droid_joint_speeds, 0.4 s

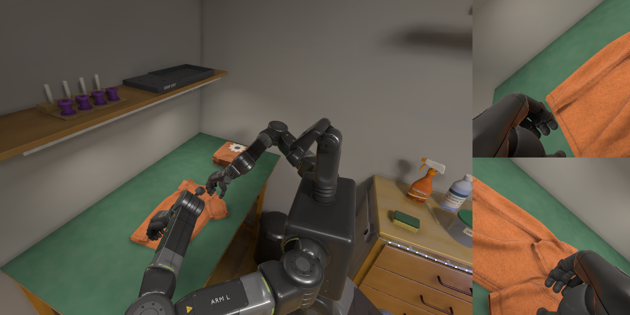R joints 109 42 -95 129 -121 85 -91, 456 -115 90, 0 0 -100, 100 -1 0, 29, tips 15 25 124, 21 69 125, 4 69 125, -12 70 122, -27 72 110. L joints 97 48 -82 121 56 -87 75, 503 160 91, 0 0 -100, -100 -5 0, 30, tips 15 -24 124, 21 -69 125, 4 -69 126, -13 -70 122, -28 -71 109. Torso joints 187. Base. Camera 98 599 776, 31 -79 -52, -91 -41 8

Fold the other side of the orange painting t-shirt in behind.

[-0.02, -0.01, -0.01, -0.07, 0.00, -0.04, -0.04, 0.69, 0.000, 0.000, 0.000, 0.000, 0.000, 0.000, 0.000, 0.000, 0.000, 0.000, 0.000, 0.000, 0.000, 0.000, 0.000, -0.02, -0.02, -0.01, -0.07, 0.00, 0.03, -0.04, 0.69, 0.000, 0.000, 0.000, 0.000, 0.000, 0.000, 0.000, 0.000, 0.000, 0.000, 0.000, 0.000, 0.000, 0.000, 0.000, 0.000, -0.132, -0.005, -0.008]
